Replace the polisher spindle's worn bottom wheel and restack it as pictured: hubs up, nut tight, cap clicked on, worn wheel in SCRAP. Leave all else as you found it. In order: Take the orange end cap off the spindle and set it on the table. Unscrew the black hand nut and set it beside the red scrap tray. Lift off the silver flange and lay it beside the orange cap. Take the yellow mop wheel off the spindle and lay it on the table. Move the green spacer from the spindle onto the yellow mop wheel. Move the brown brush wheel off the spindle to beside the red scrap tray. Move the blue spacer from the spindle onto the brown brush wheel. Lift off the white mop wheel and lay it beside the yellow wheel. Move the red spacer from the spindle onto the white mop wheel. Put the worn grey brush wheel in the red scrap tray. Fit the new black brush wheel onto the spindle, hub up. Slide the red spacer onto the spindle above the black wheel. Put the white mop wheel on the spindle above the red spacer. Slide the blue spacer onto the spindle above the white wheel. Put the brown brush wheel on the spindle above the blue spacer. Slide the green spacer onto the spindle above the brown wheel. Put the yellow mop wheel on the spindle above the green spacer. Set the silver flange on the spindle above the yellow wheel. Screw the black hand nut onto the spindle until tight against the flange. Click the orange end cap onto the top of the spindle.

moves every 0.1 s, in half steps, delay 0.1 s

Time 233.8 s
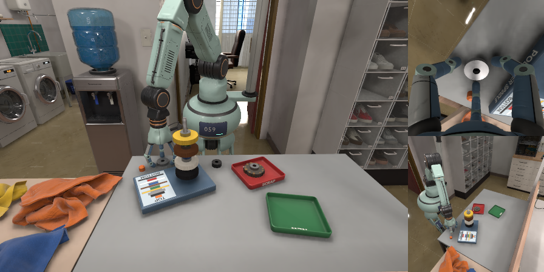C528 R460615423500600500521500402062t500462647i534519647m466520647e486476458

Rt500509498i490494497m510494497
Rt500503501i498499501m502499501
Rt500502501
Rt500502501i503502502m497502502
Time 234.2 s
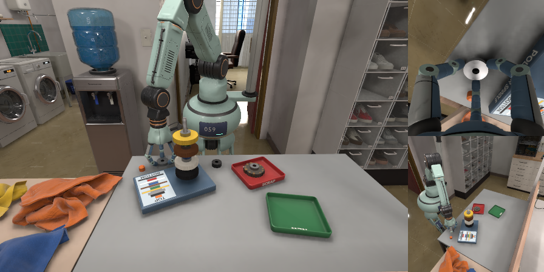C528 R460615423500600500521500402045t500469645i526515645m474515645e486476458

Rt500504501
Rt500504500
Rt500505500
Rt500506500
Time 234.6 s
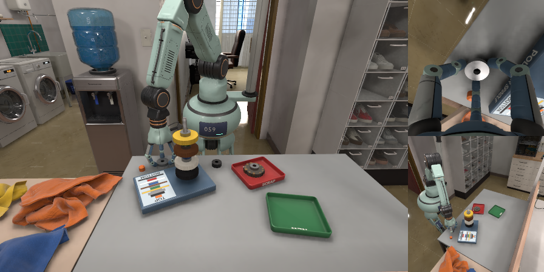C528 R460615423500600500521500402047t500472647i528517647m471517647e486476458

hold
Rt500501500i499499500m502499500
Rt500505497i491495497m510494497
Rt500511495i483490494m518489493
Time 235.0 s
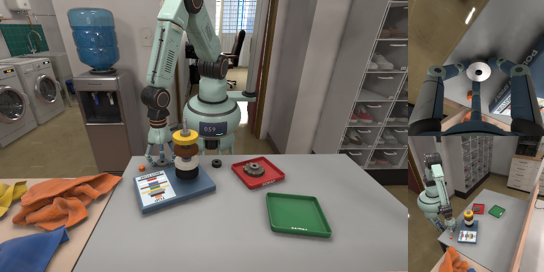C528 R460615423500600500521500402044t500476647i528516647m471517647e486476458

Rt500516493i479488491m522487490
R500496500i480489491
R500476500t500512495i483491494m518490493
R502450498t500510496i486493495m515492495
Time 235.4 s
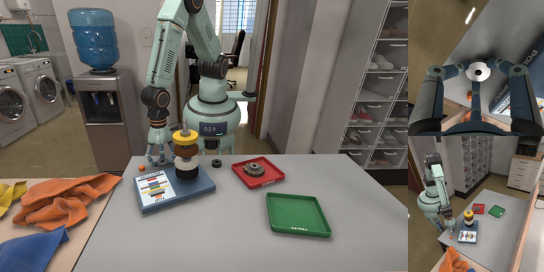C528 R460615423500600500521500402040t500477646i526515646m473516646e486476458

R511422488500498500500
R519402479
R526396472500496500500t500511495i484492494m517490493
R528398468500496500500t500513494i482491492m519489492
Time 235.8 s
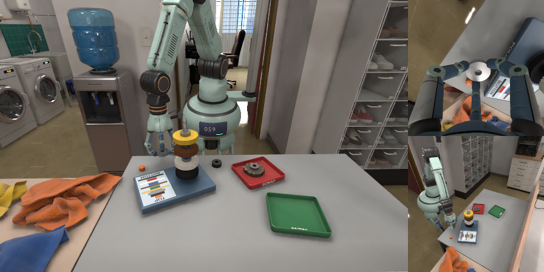C528 R462599421500600500522500402041t500477646i526515646m472516646e492468466

R530400468500496500500t500515493i480489491m521488490
R530398466500496500500t500514494
R530398466502496498500
R530398466502496498500m521488491
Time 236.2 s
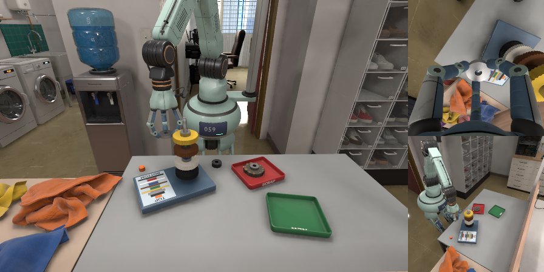C528 R469574413499600500525500403040t500478646i526515646m473516646e501459477

R533400461500496500500
R538410456500496500500
R549428445500496498500
R554452438500494498500
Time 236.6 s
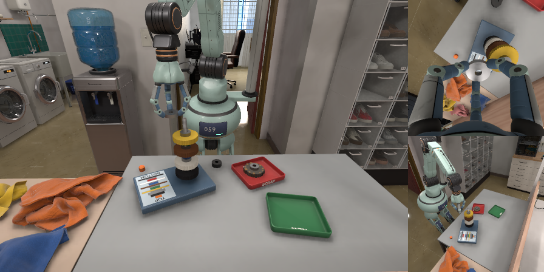C528 R476555405499600500528500404040t500478646i526515646m473516646e504457480

R547484445
R533506461500498500500
R517512479
R505504493
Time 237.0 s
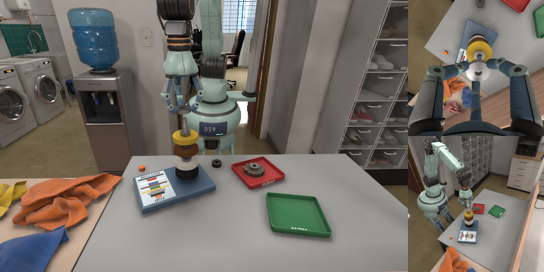C528 R486550393500600500530500405040t500478646i526515646m473516646e506460474

hold
hold
R499512504
R499524508
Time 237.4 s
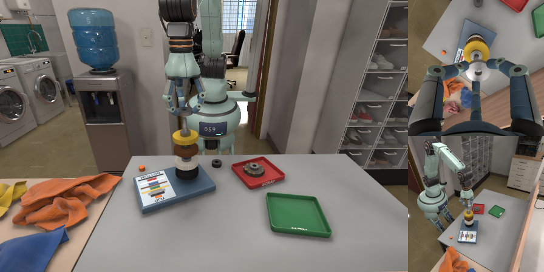C528 R486550393500600500530500405040t500478646i526515646m473516646e506460474

R501524506
R500522502
R500526500
R500534500
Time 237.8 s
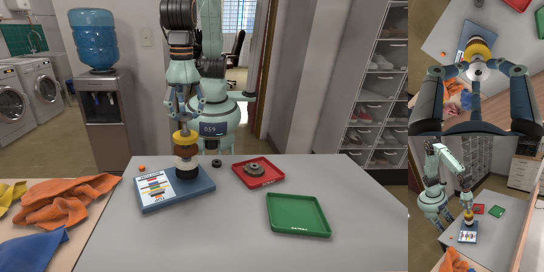C528 R486555394500600500530500405040t500478646i526515646m473516646e506461473

R500534500
R500532500
R500520500i480490491
hold
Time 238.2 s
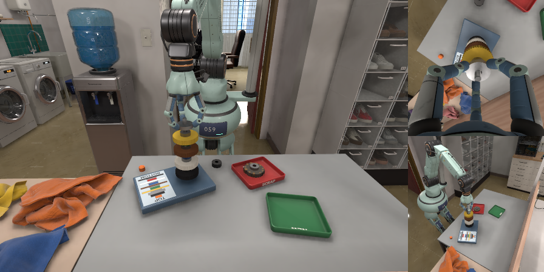C528 R486563394500600500530500405040t500478646i526515646m473516646e505462471

hold
R500506500
R500514500
R500512500
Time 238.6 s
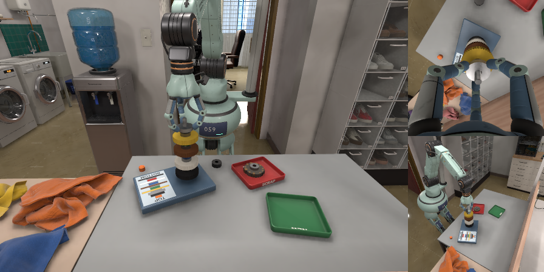C528 R486564394500600500530500405040t500478646i526515646m473515646e505462470

hold
hold
Rt500511496i485492494m517492494
R500498500t500504499i495497499m506497499
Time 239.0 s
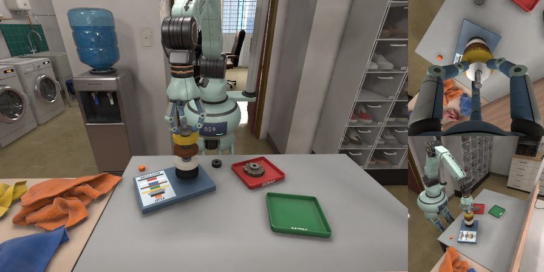C528 R486566394500600500530500405040t500477646i526515646m472516646e505463470

Rt500499500i501501500m499500500
R500494500t500497500i502502500m497501500
R500474500t500495500i504502500m496502500
R500450500t500486500i508504500m493504500
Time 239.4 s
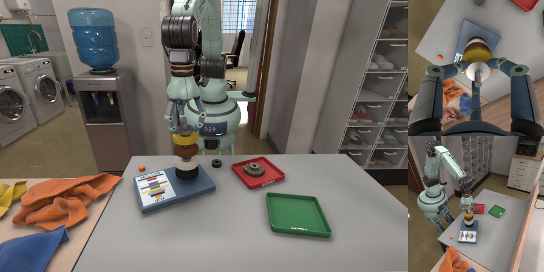C528 R486564394500600500530500405046t500475646i528517646m470517647e505463470

R502434502500498500500t500489500i505502500m496503500
R508432501500496500500i501501500m500501500
R524456499500490500500
R542490496500482500500m502499500
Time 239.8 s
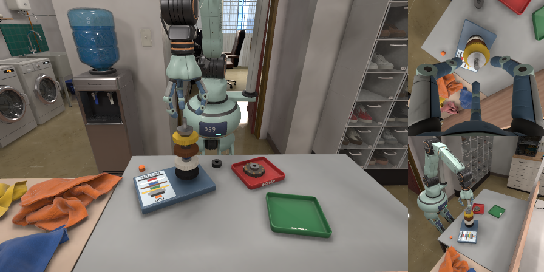C528 R488551394500600499533499405060t500463646i533519647m466519647e506460474

R553520503502474500500
R556540512500466500500
R551556521500464500500
R542566528500462500500
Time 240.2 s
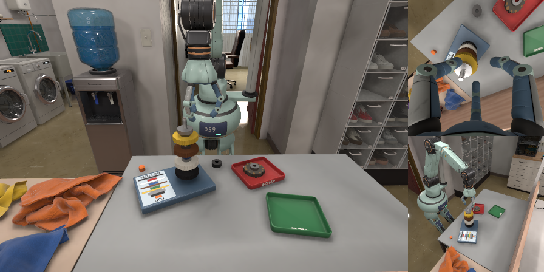C528 R499556396500600500552500415059t500463646i532519647m467519647e509459475

R533578534500462500500
R526584539500462500500
R522590541500462500500
R520590542500464498500
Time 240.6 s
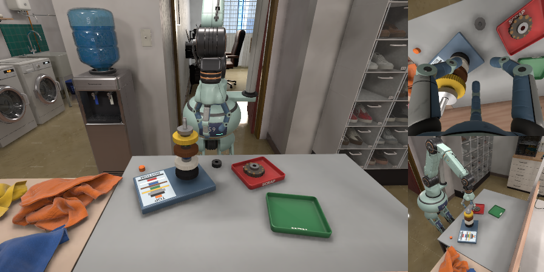C528 R506573403499600500574500433059t500463646i532519647m468519647e511460474

R518594544500462500500
R518592544500462500500
R518590542500464500500
R518586540500466500500
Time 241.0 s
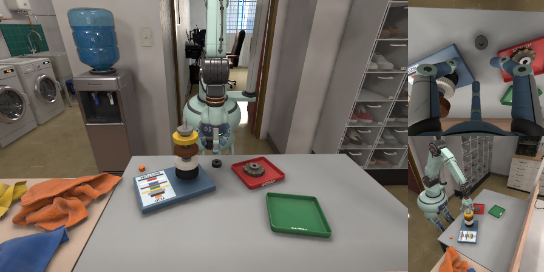C528 R510594413500600500590500456059t500463646i532519647m468519647e512463469

R515568532500472500500
R509546523500480500500
R504524514
hold
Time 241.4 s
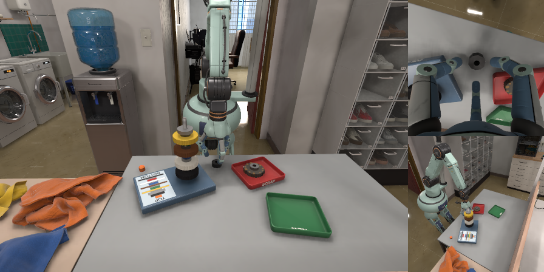C528 R513607419500600500597500474059t500463646i532519647m468519647e513468462

hold
hold
R500518498t500504500i496497500m505497500
R502536498
R502534498t500504500i496497500m505497500
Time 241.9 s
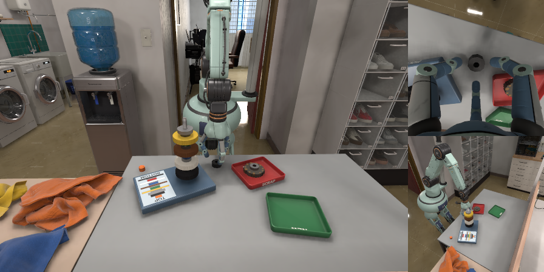C528 R513609419500600500597500474057t500464646i531519646m469518647e513469460

R500524500t500501500
R500512500t500507498i491495497m509495497
Rt500503500i496498499m504497499
R500500500t500509498i490494497m511494496
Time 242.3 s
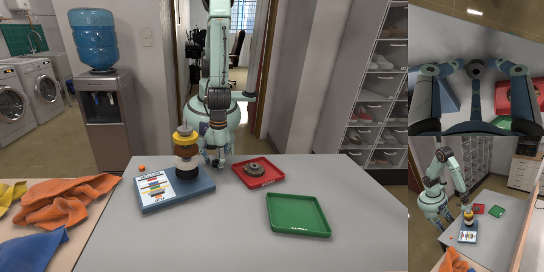C528 R513614419500600500597500474044t500469646i526515646m475515646e513473456

Rt500498501i503502501m496502501
Rt500497501i505503502
Rt500496501i506504502m493504502
Rt500503501i498499501m502499501
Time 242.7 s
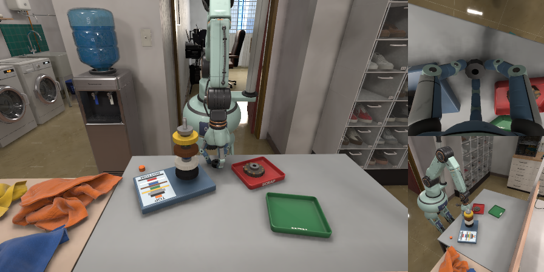C528 R513614419500600500597500474041t500471646i524514646m476513646e513473456

hold
Rt500505500i495497500
Rt500506500i495497500m505498500
Rt500506500i495497500m504498500
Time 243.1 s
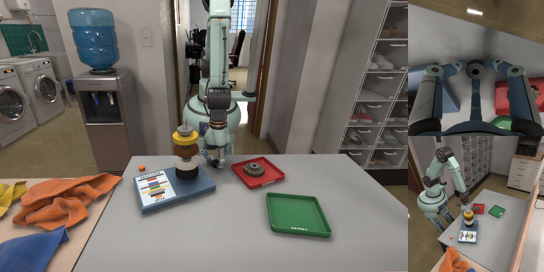C528 R513614419500600500597500474037t500474647i523513647m477513647e513473456

Rt500501499i498499499m502499499
Rt500507496i490494495m510494495
Rt500514493i482489490m518489490
R500496500t500518492i478487488m522487488
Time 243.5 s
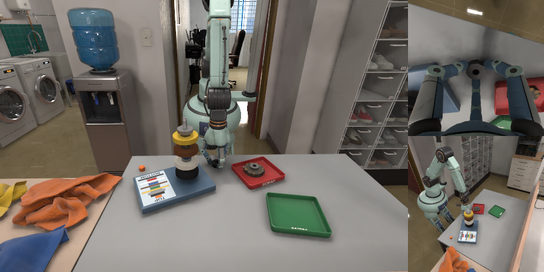C528 R513614419500600500597500474033t500476647i521512647m479512647e513473456

R500476500
R498454500500496500500i479489489
R494434499500488500500
R490420497500478500500
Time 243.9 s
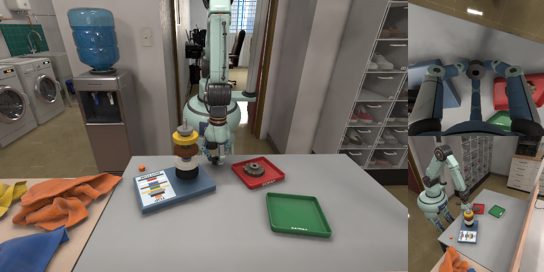C528 R513609419500600500597500475031t500477646i520511646m479512646e513469460

R487420494500470500500
R485424492500464500500
R483428494500462500500
R483428494500462500500
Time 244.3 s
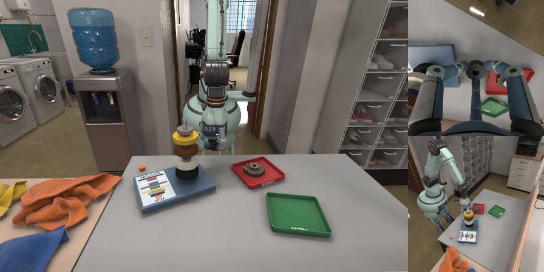C528 R510590418500600499600500500031t500477646i520512646m479512646e512459475

R483430492500464500500
R485430492502464502500
R484432490502464502500
R482436488500464500500
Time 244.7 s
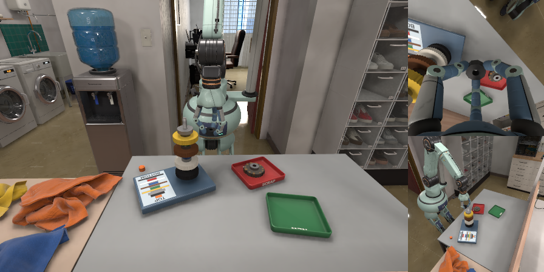C528 R506577417500600500597500524031t500477646i520512646m479512646e512456481

R478440485500464500500
R477444483500464500500
R477448477500464500500
R476454473500464500500
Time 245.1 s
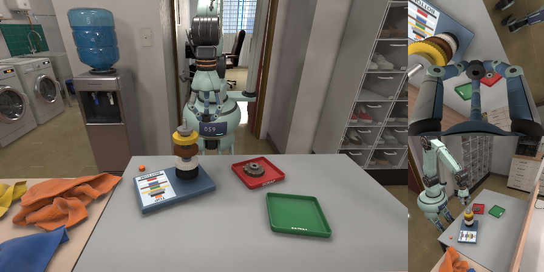C528 R502563413500600500587500550031t500477646i520512646m479512646e511454487

R474460469500462500500
R471468468500464502500
R468472460500464502500
R468476456500464500500
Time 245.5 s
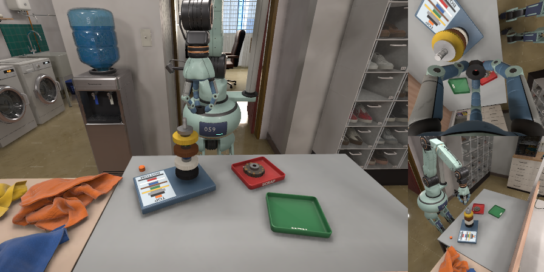C528 R496554407500600500570500572031t500477646i520512646m479512646e510455485

R467482454500464500500
R467488452498466500500
R472494459498474500500
R480498472500482500500
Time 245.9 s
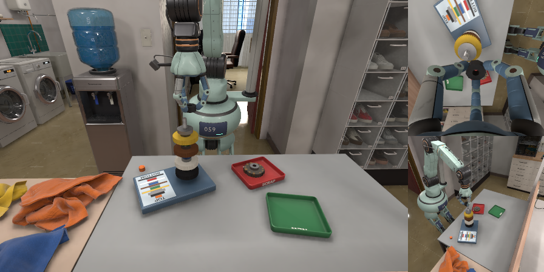C528 R489550397500600500548500588031t500477646i520512646m479512646e507458477

R490500485500490500500
hold
R500500500498500502500
hold
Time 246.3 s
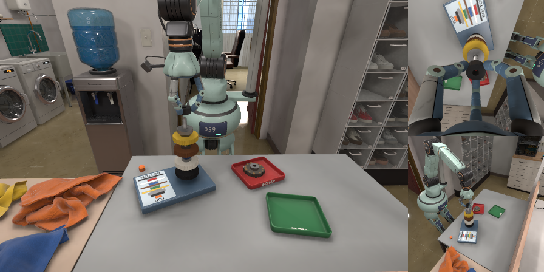C528 R486550393501600500541500591031t500477646i520512646m479512646e506460474

hold
R500514500
R498526498
R500528498
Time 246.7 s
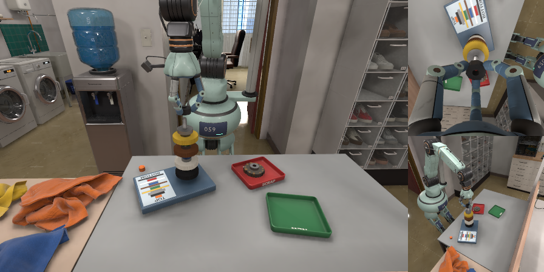C528 R486551393500600500541501591031t500477646i520512646m479512646e506460474

R500526500
R500532500
R500534500
R500522500
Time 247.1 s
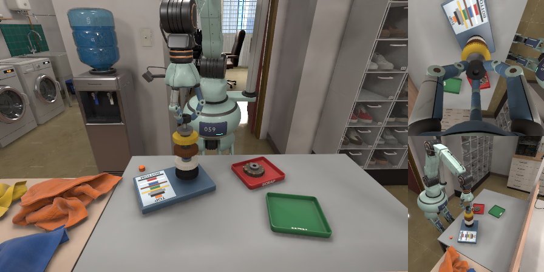C528 R486558393500600500541500591031t500477646i520512646m479512646e505461471

R500508500
hold
hold
R500502500500516500500t500518492i477489488m523486487
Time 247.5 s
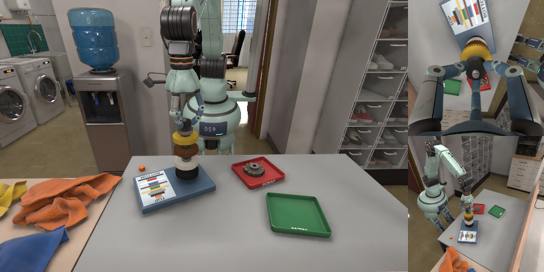C528 R486560393500600500541501591031t500477646i520512646m479512646e505462471

R500502500500536500500i477488487m524486486
R500502500500568500500
R500502500500594498500m524485486
R500502500500608498500
